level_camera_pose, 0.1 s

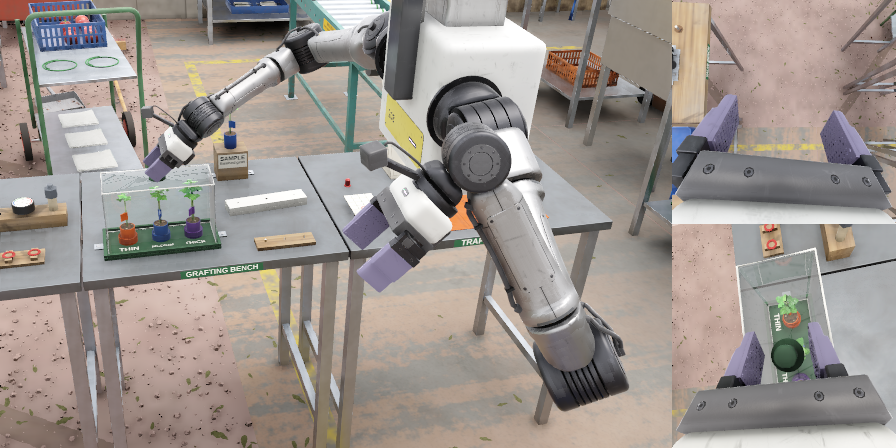R -389 815 1601, -68 70 -20, -28 0 96, 52. L 64 493 767, -68 71 -16, -15 7 99, 94. Camera 1020, 3 51 86, 100 -5 0
R403704650432570480472500596052 L516623442432571484485507599094

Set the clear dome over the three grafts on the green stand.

R403704650432571480472500596060 L516623442432571485485507599094
